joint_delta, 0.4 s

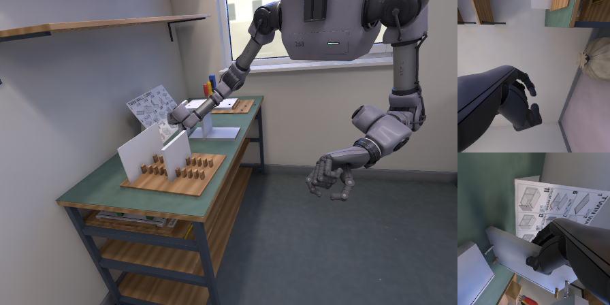R joints -9 43 58 -18 -73 39, 183 -788 910, -78 -43 -46, 53 -84 -10, 10, tips 15 34 124, 22 60 125, 5 59 125, -12 57 121, -30 55 109. L joints -15 9 128 34 -45 -81, 479 245 1025, 80 20 -57, -38 90 -21, 6, tips 16 -31 108, 22 -62 110, 5 -43 74, -11 -40 66, -27 -38 59. Torso joints 577. Base. Camera 939 439 1417, -59 -66 -47, -70 71 -11

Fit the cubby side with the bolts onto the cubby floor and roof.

R482499525502489505490t504534483i498480492m500487493r500496498l499499500 L500501500500500501501t500501500i500500500m500500500r500500500l500500500 B500500500
